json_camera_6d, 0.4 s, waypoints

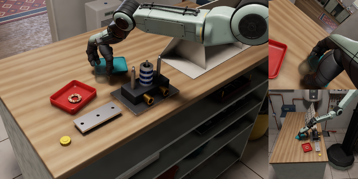R -115 -83 1018, -2 79 62, -63 -49 60, 62, tips 19 15 149, 31 97 150, 9 97 149, -13 49 79. Camera 628, 2 -78 -62
{"arm": {"position": [-0.115, -0.083, 1.018], "rotation": [-0.776, 0.374, -0.508, -0.630, -0.490, 0.602], "gripper": 0.062, "thumb": [0.019, 0.015, 0.149], "index": [0.031, 0.097, 0.150], "middle": [0.009, 0.097, 0.149], "ring": [-0.013, 0.049, 0.079]}}

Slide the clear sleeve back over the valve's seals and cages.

{"arm": {"position": [-0.116, -0.083, 1.018], "rotation": [-0.776, 0.373, -0.508, -0.630, -0.490, 0.602], "gripper": 0.039, "thumb": [0.019, 0.027, 0.149], "index": [0.031, 0.088, 0.150], "middle": [0.008, 0.087, 0.149], "ring": [-0.013, 0.049, 0.080]}}
